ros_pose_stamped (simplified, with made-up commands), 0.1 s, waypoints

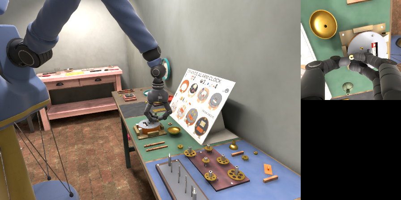R 147 -878 851, -2 5 -100, -33 94 6, 1, tips 0 -13 158, 15 15 161, -15 6 158. Base. Camera -760 -1134 1281, 90 29 -32, 29 -96 -6
pose: {position: {x: 0.1466, y: -0.8781, z: 0.8513}, orientation: {x: 0.170, y: -0.985, z: -0.027, w: 0.007}}
gripper: {position: 0.0011}
thumb: {thumb_x: 0.0000, thumb_y: -0.0133, thumb_z: 0.1583}
index: {index_x: 0.0152, index_y: 0.0146, index_z: 0.1607}
middle: {middle_x: -0.0152, middle_y: 0.0059, middle_z: 0.1575}
base: {forward: 0.0000, left: 0.0000, turn_left: 0.000}

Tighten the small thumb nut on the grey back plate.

pose: {position: {x: 0.1447, y: -0.8842, z: 0.8498}, orientation: {x: -0.240, y: -0.970, z: -0.021, w: 0.018}}
gripper: {position: 0.0000}
thumb: {thumb_x: 0.0000, thumb_y: -0.0079, thumb_z: 0.1551}
index: {index_x: 0.0152, index_y: 0.0066, index_z: 0.1566}
middle: {middle_x: -0.0152, middle_y: 0.0063, middle_z: 0.1576}
